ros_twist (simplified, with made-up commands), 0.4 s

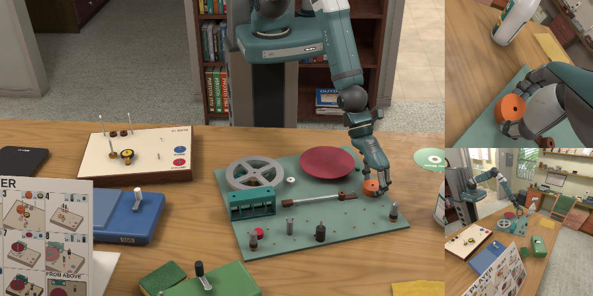R 686 106 34, 0 0 -100, 99 14 0, 44, tips 16 17 124, 24 75 125, 6 76 125. Base. Camera 1677 -440 924, -81 12 -57, 19 98 -6

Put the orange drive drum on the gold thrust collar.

twist: {linear: {x: -0.006, y: -0.014, z: 0.057}, angular: {x: 0.00, y: 0.00, z: -0.02}}
gripper: {position: 0.029}
thumb: {thumb_x: 0.000, thumb_y: 0.000, thumb_z: 0.000}
index: {index_x: 0.000, index_y: 0.000, index_z: 0.000}
middle: {middle_x: 0.000, middle_y: 0.000, middle_z: 0.000}
cmd_vel: {linear: {x: 0.000, y: 0.000}, angular: {z: 0.000}}
